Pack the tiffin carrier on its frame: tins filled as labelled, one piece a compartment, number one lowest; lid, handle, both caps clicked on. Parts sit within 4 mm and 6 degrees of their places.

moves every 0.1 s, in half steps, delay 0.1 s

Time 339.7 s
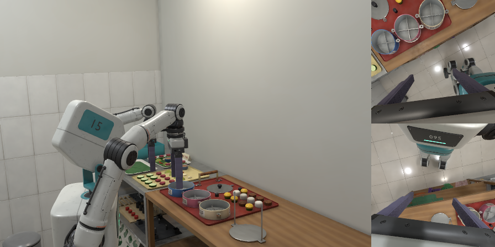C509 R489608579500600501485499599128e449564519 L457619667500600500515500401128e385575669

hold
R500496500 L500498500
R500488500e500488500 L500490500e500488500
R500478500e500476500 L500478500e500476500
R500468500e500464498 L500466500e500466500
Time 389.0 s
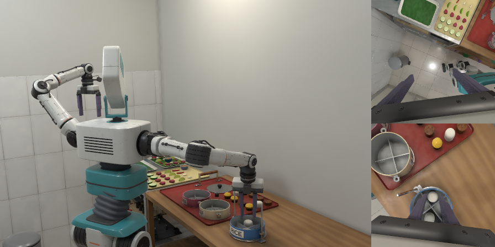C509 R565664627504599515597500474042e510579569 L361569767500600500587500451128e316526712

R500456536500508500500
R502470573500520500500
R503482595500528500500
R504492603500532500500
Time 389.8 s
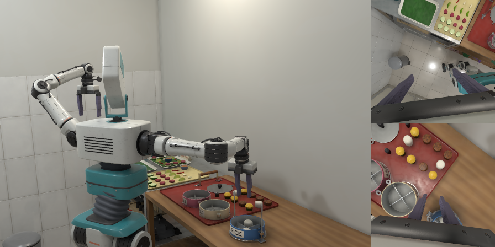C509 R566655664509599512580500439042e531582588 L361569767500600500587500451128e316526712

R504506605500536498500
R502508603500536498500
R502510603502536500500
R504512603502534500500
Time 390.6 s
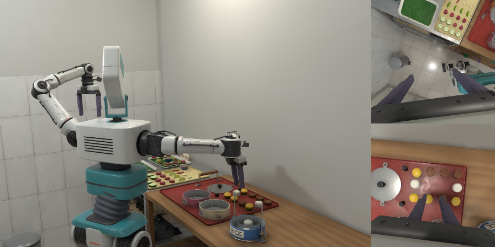C509 R567660707514599506540500408042e546588626 L361569767500600500587500451128e316525712

R502524587502528498500e495516596
R502526571502518498500
R502524551502510498500
R501522528
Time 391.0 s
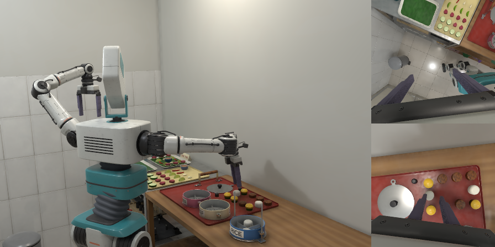C509 R568666726515599503522500402042e544592650 L361569767500600500587500451128e316525712

R501516512500502500500
R502506504
hold
hold
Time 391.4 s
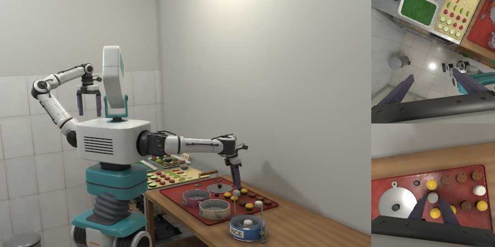C509 R568668728515599503521500402042e544593653 L361569767500600500587500451128e316525712

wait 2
R500512498500500500505
R500526498
R500538498
R500540500
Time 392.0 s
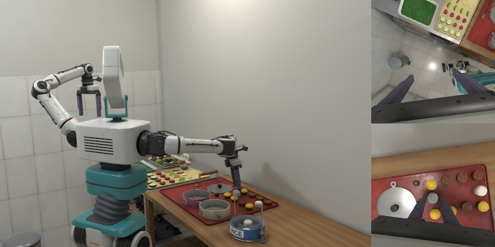C509 R568671727515599503521500402042e544594652 L361569767500600500587500451128e316525712

R500532500
R500522500
R500510500
R500504500
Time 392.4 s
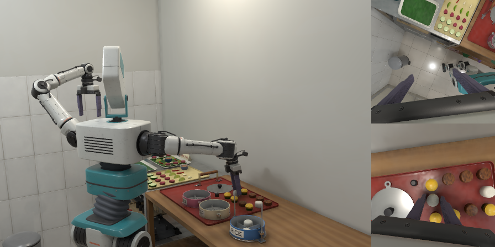C509 R568678727515599503521500402047e543597653 L361569767500600500587500451128e316525712

hold
hold
R500500500500500500491
hold
hold
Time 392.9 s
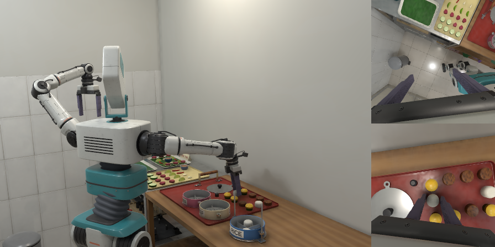C509 R568678727515599503521500402039e543597653 L361569767500600500587500451128e316525712

hold
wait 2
R500478498
R501456490
R502442462502504500500
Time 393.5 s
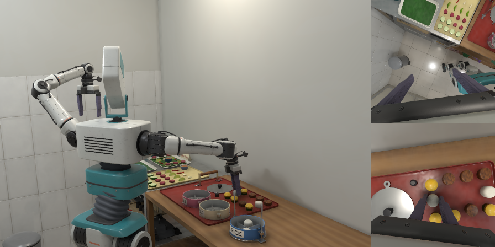C509 R568677727515599503521500402039e543596653 L361569767500600500587500451128e316525712

R502442432500508500500
R507452408500512500500
R506466398500514500500
R506476394500514502500
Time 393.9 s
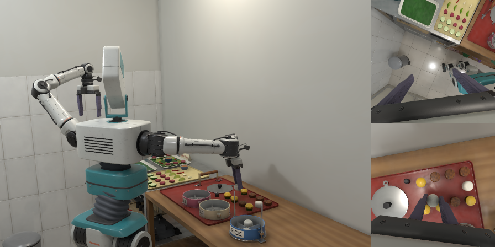C509 R569665714516599503516500401039e546591638 L361569767500600500587500451128e316525712

R506482394498514502500
R505486392498514502500
R505490392498512502500
R506492392500514502500
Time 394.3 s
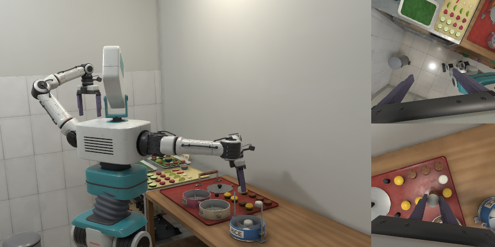C509 R570660690516599501505500400039e544588616 L361569767500600500587500451128e316525712

R506494392500514500500
R505496392498514500500
R505498392498514502500
R506500392500514502500e450484424
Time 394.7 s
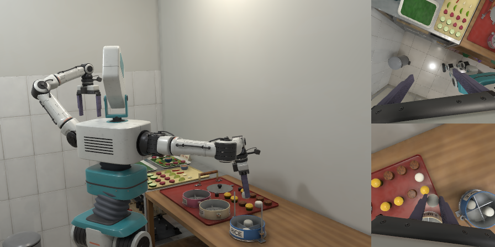C509 R571659666516599499495500400039e536583596 L361569767500600500587500451128e316525712

R505502392500514500500e444486427
R504504394500514500500e443488435
R505504392498512500500
R506506394498512502500
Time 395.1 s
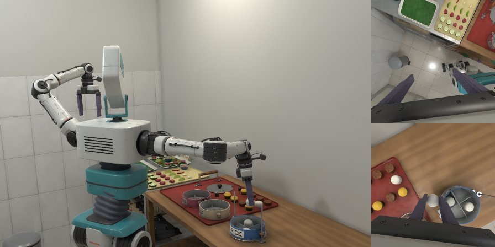C509 R573659643516599498484501401039e524580580 L361569767500600500587500451128e316525712

R506508398500512502500
R506510412500510500500
R504512432498506500500
R503512454498504500500e481502488
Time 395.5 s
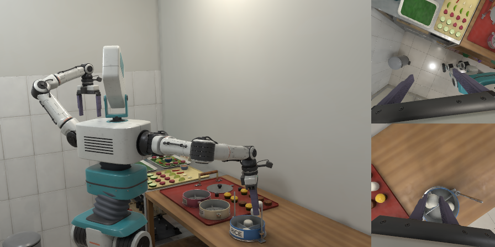C509 R574661619515599497475500403039e512576570 L361569767500600500587500451128e316525712

R501510472
R502506486
R500502496
hold
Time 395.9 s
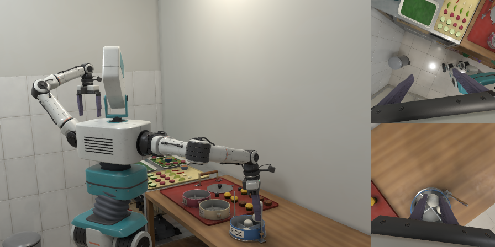C509 R574663613515599496474500403039e510577569 L361569767500600500587500451128e316526712

hold
hold
R500516502
R500536502
R500548502
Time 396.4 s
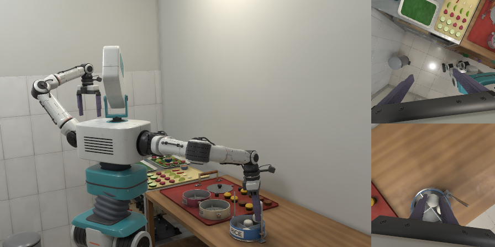C509 R574665614515599496474500403039e511577570 L361569767500600500587500451128e316525712

R500550500
R498540500
R500528500
R500514500
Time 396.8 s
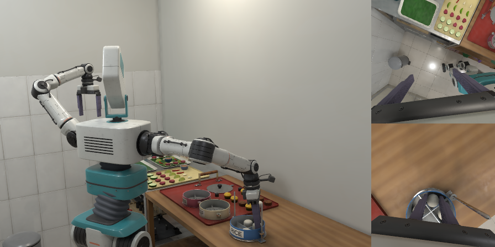C509 R574674614515599496474500403039e513577571 L361569767500600500587500451128e316526712

hold
hold
R500500500500500500504
hold
hold
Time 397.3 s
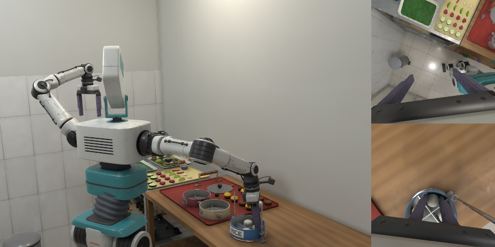C509 R574676614515599496474500403039e514577572 L361569767500600500587500451128e316526712

hold
hold
hold
R498490500e495508495
R496470502
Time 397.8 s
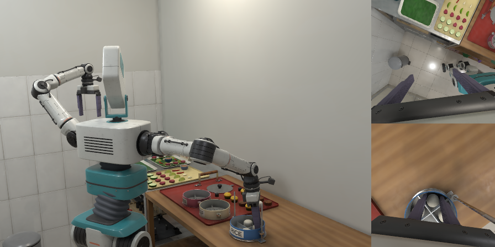C509 R574676614515599496474500403043e514577572 L361569767500600500587500451128e316526712

R494452501
R492438501
R496440514
R504452533502500502500
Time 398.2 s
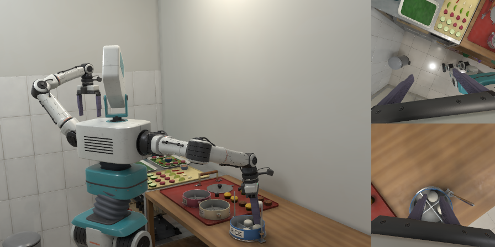C509 R573663615515599496474500403043e510576569 L361569767500600500587500451128e316525712

R513470560501500506500
R518486587503500510500e569518550
R520498603502500514500e577522563
R522504605502500514500e578524573
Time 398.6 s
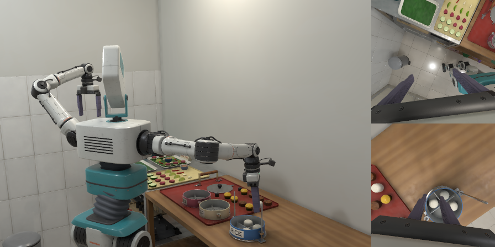C509 R576659630509600498474500403043e518578575 L361569767500600500587500451128e316525712

R522508605505500513500
R522510605505500513500
R520514605505500513500
R522514605505500513500
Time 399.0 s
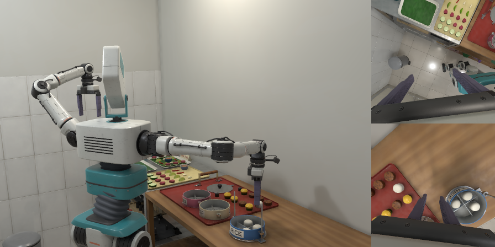C509 R580661653498600500474500403043e534583592 L361569767500600500587500451128e316525712

R522514603505500513500
R520516601505500513500
R520518591503500510500
R517518577501500506500
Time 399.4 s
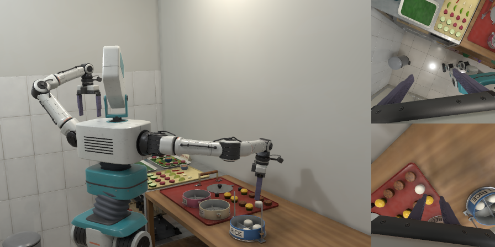C509 R585664676487599503474500403043e544588614 L361569767500600500587500451128e316525712

R512516554502500502500
R508514533502500500500
R506510519
hold
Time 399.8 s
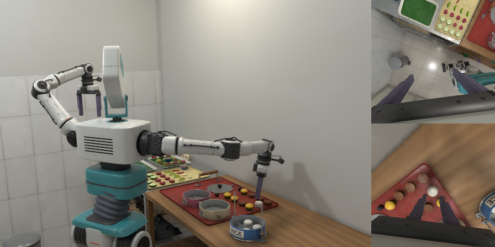C509 R587668686484599504474500403043e546591631 L361569767500600500587500451128e316525712

hold
hold
hold
hold
R502512498500500500505
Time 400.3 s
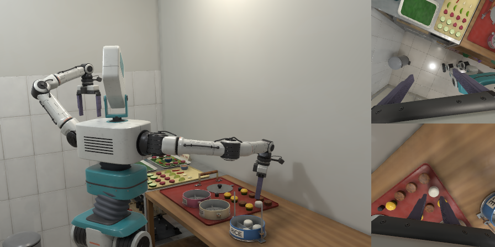C509 R587668687485599504474500403043e546591630 L361569767500600500587500451128e316525712

R502526498
R500536498
R500540498
R500532498
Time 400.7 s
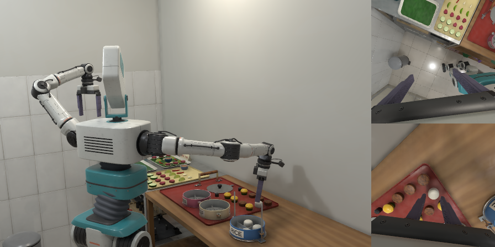C509 R587674686485599504474500403048e546594632 L361569767500600500587500451128e316525712

R500522500
R500510502
R500504500
hold
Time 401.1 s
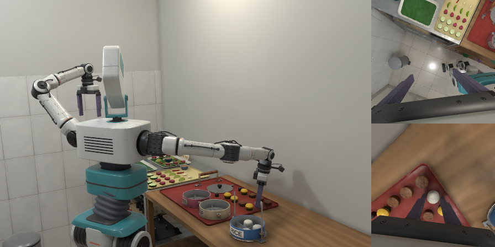C509 R587678686485599504474500403048e546595632 L361569767500600500587500451128e316525712

hold
R500500500500500500491
hold
hold
hold
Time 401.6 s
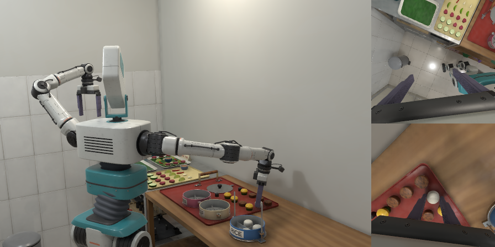C509 R587678686485599504474500403039e546595632 L361569767500600500587500451128e316525712

hold
hold
R500478500
R497454494e504474484
R485434474
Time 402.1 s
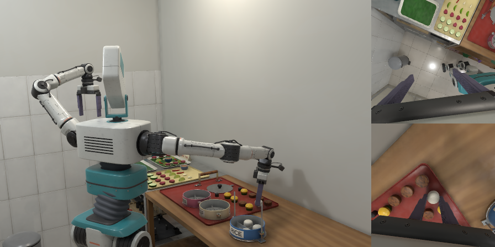C509 R587674686485599504474500403039e546592631 L361569767500600500587500451128e316525712

R472428450
R462440427
R458456413
R455472404
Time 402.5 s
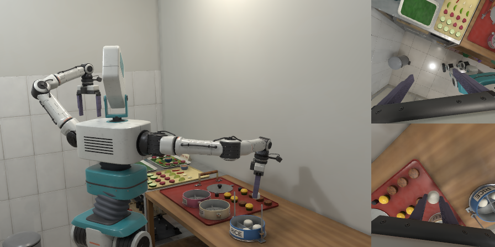C509 R581662674486599504474500403039e544587616 L361569767500600500587500451128e316525712

R453482402
R455490400
R457496400
R455502400
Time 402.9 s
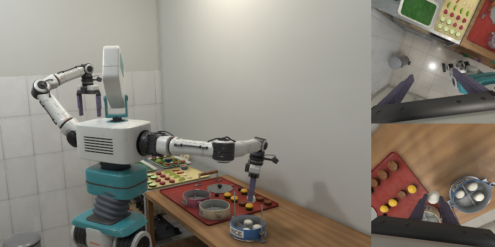C509 R571658652486599504474500403039e535583594 L361569767500600500587500451128e316525712

R453506400e436488424
R449508405500500502500
R446512413
R448514430
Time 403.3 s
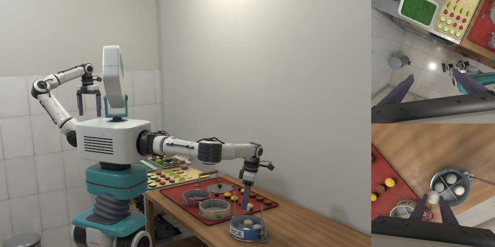C509 R559660629485599504474500403039e517578574 L361569767500600500587500451128e316525712

R454514448
R466514466
R478512481e479500488
R489506493e493508495
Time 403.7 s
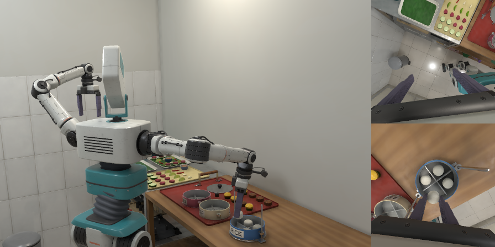C509 R551663620485599504474500403039e509576568 L361569767500600500587500451128e316526712

Re500504500
hold
hold
hold
R500516498
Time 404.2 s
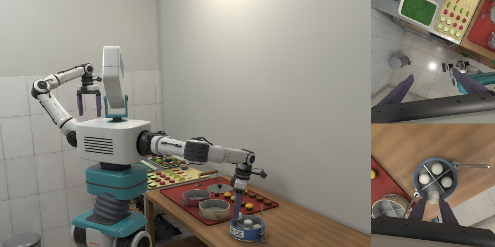C509 R551663620485599504474500403039e508576568 L361569767500600500587500451128e316525712

R502536498
R502548500
R500550500
R500542500
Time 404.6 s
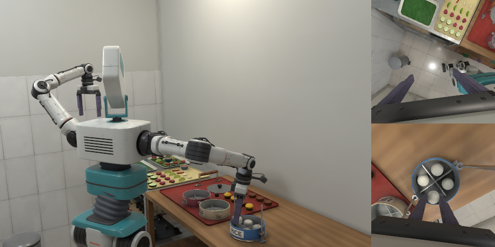C509 R551671620485599504474500403039e511577570 L361569767500600500587500451128e316525712

R500528500
R500514500
hold
hold
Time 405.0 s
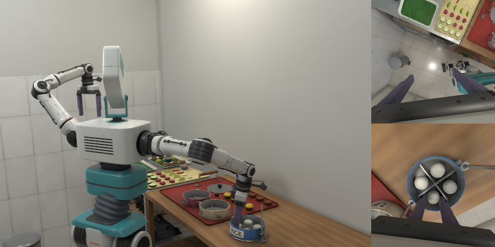C509 R551676620485599504474500403039e512577571 L361569767500600500587500451128e316525712

hold
hold
R500500500500500500503
hold
hold
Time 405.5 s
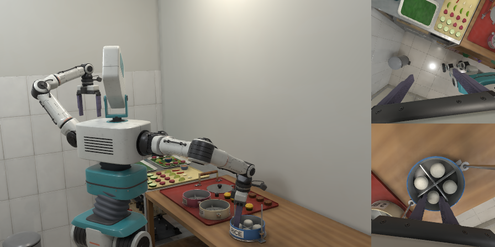C509 R551676620485599504474500403039e512577570 L361569767500600500587500451128e316525712

R502484500e496506498
R504462498e489502493
R506444499e485498490
R506434499
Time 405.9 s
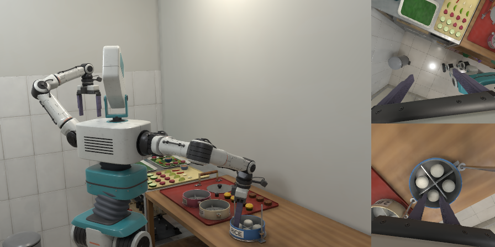C509 R552671620485599504474500403042e511578570 L361569767500600500587500451128e316525712

R494440501500498500500
R473452505500496500500
R447464522500490496500
R427478542499482494500e475494487
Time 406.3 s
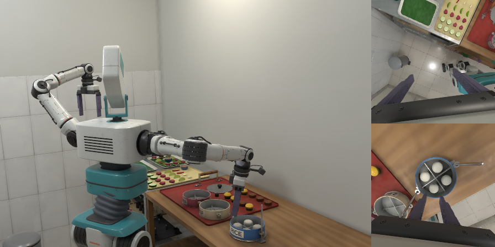C509 R546658622487599504478501402042e505575566 L361569767500600500587500451128e316525712

R440490569499478494500e511502505
R469500593499478492500e553510528
R494508604501480492500e581516552
R506512607501480494500e593520567
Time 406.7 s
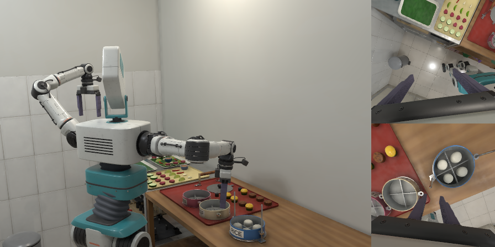C509 R538657640493600501494500400042e514577572 L361569767500600500587500451128e316526712

R506516605501478494500e590524575
R500518603501478492500
R494518590501482492500
R488518571501486494500
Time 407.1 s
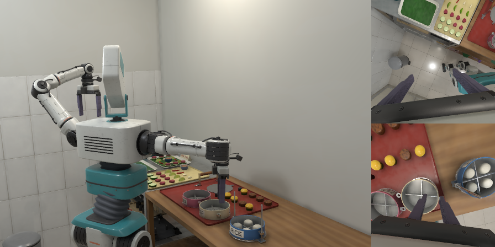C509 R538661662498600499510500401042e532581589 L361569767500600500587500451128e316525712

R486516549500492496500
R491514529
R496508514
R498502504
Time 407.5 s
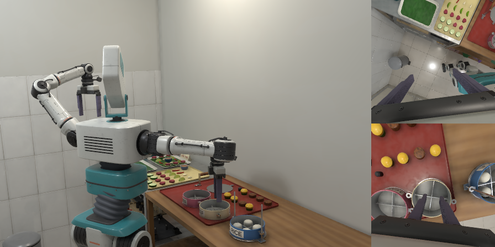C509 R536664670499600499514499401042e536583596 L361569767500600500587500451128e316525712

hold
R500500500
hold
hold
R502518500500500500478
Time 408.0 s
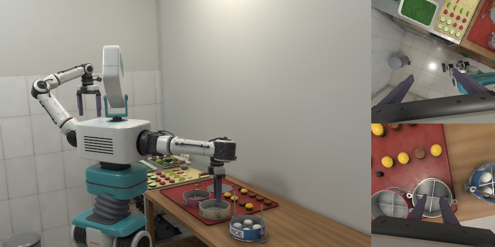C509 R535664670499600500513500401042e536583596 L361569767500600500587500451128e316525712

R504540502
R502556502
R500560502
R500552500
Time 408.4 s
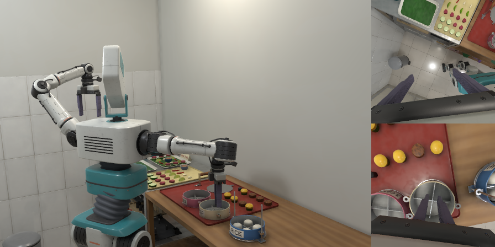C509 R536673670499600499513499401020e538584598 L361569767500600500587500451128e316525712

R500536500
R500518500
hold
hold
